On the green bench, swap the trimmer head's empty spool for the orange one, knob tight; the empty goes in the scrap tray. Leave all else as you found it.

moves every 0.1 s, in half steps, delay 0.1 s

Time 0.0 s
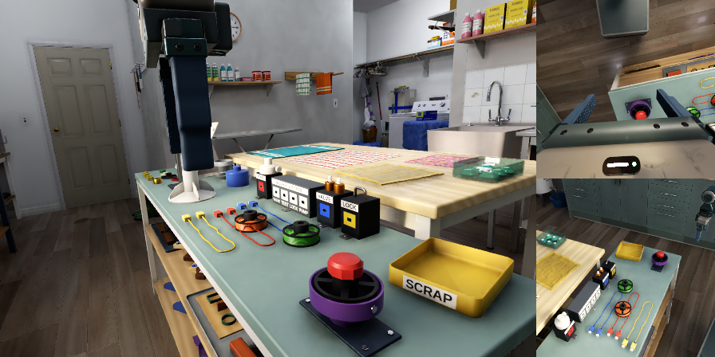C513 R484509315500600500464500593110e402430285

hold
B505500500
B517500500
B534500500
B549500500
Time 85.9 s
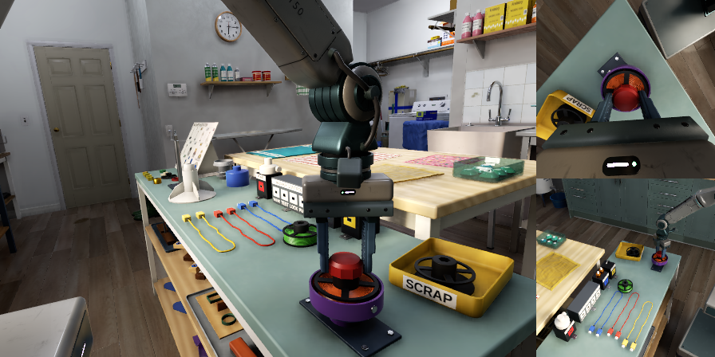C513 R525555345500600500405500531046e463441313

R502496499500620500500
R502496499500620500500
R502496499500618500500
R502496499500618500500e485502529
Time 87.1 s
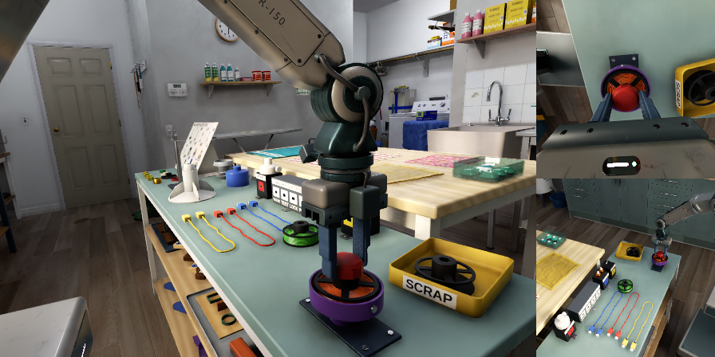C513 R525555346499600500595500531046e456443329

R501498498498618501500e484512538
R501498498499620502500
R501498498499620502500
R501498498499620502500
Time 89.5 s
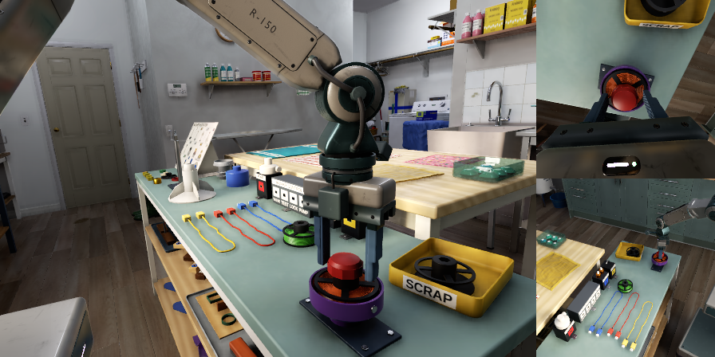C513 R526555345500600500574500432062e453446337

R500500500500500500494
hold
R500500500500500500494
hold
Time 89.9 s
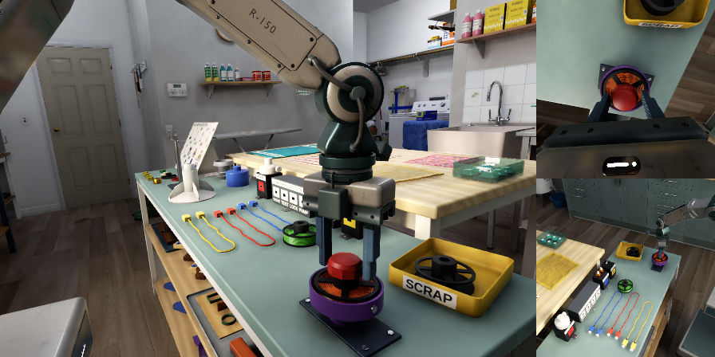C513 R526555345500600500574500432050e453446337

R500500500500500500494
hold
R502500499500500500494
hold
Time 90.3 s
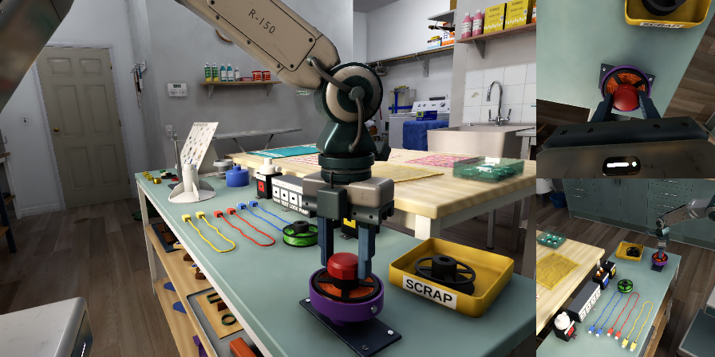C513 R525555346500600500574500433046e453446337

R502500499500512500500
R502500499500530500500
R502500499500538500500
R502500499500528500500
hold
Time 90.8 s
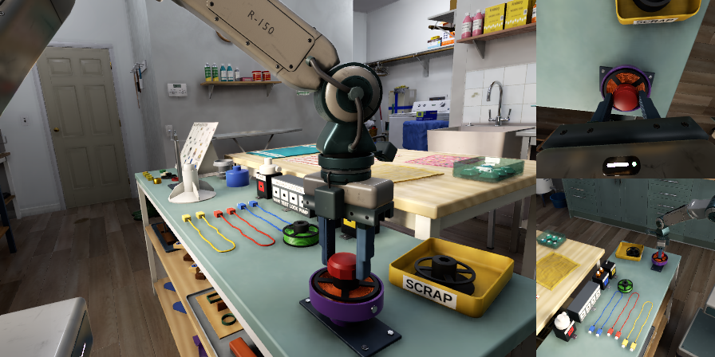C513 R525555346500600500565500424046e452447339

hold
R502500499500512500529
hold
hold
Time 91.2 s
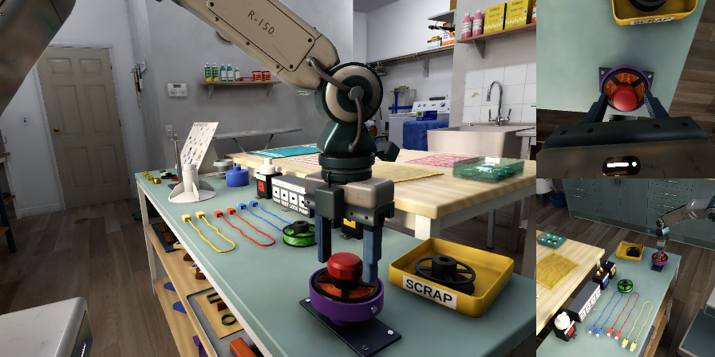C513 R526555346500600500563500422075e452447339

hold
R499494498
R499472498
R500446500
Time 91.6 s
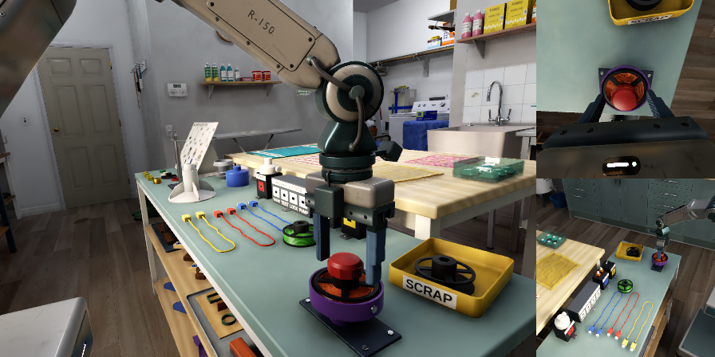C513 R526553345500600500561500421075e451446338

R498424501
R500418500
R500428500
R500446500
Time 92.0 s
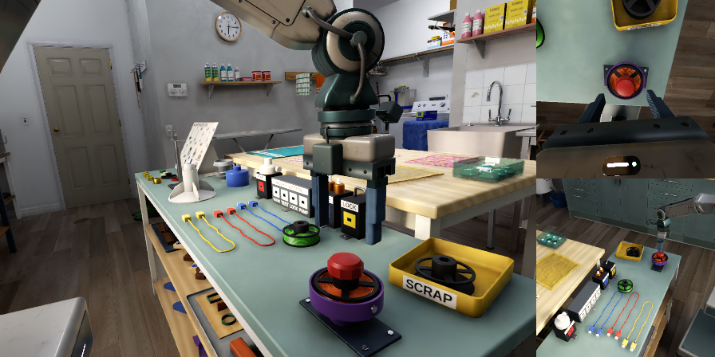C513 R526537346500600500561500421075e446441333

R500470500
hold
hold
hold
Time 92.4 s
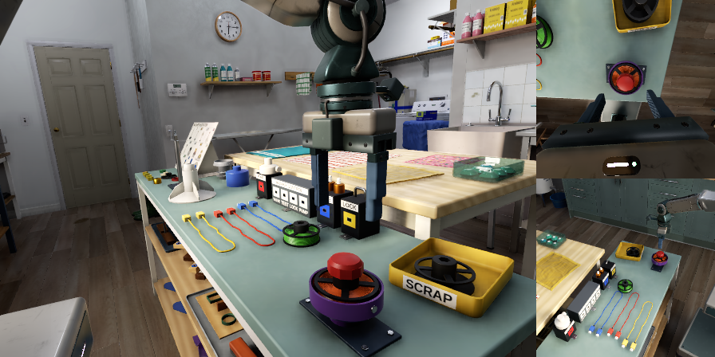C513 R526533346500600500561500421075e445440332

hold
hold
hold
hold
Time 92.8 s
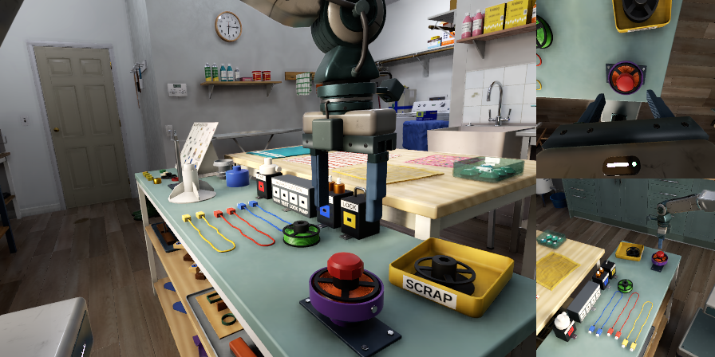C513 R525533346500600500561500421075e445440332

hold
hold
hold
hold
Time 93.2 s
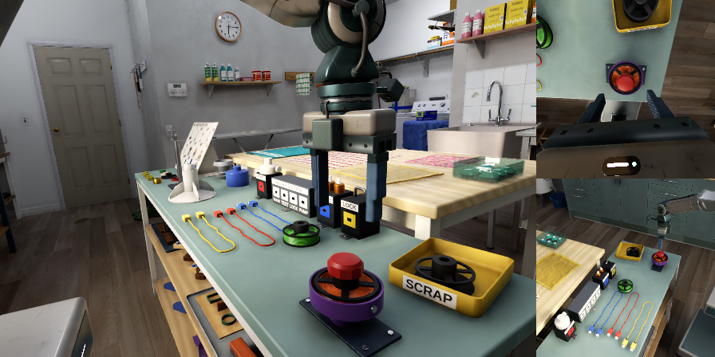C513 R525533346500600500561500421075e445440332

done
